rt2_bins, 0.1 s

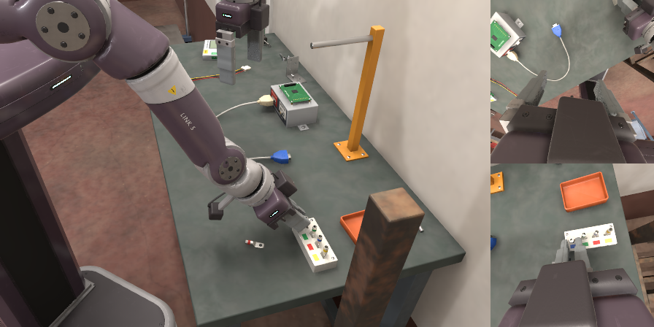R 543 185 45, 45 45 -77, 71 -71 0, 14. L 360 304 254, 0 0 -100, 0 -100 0, 94. Camera 703 -313 606, -37 67 -64, 88 48 0

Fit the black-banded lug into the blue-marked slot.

0 127 126 138 128 128 128 217 128 128 128 128 128 128 0
